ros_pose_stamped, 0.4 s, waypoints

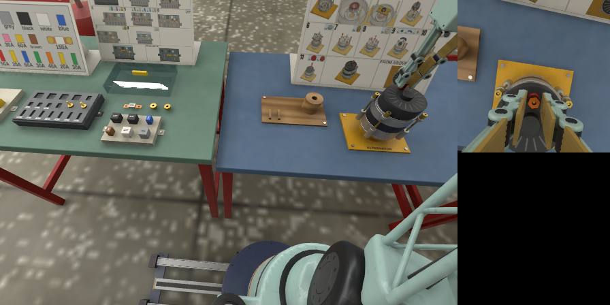R 618 -312 1021, 1 0 -100, 0 -100 0, 23. Base. Camera 49 215 1443, 53 3 -85, 7 -100 0
pose: {position: {x: 0.6176, y: -0.3123, z: 1.0206}, orientation: {x: 1.000, y: 0.002, z: 0.003, w: 0.001}}
gripper: {position: 0.0234}
base: {forward: 0.0000, left: 0.0000, turn_left: 0.000}

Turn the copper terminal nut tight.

pose: {position: {x: 0.6171, y: -0.3120, z: 1.0206}, orientation: {x: 0.941, y: 0.337, z: 0.004, w: 0.004}}
base: {forward: 0.0000, left: -0.0003, turn_left: 0.000}
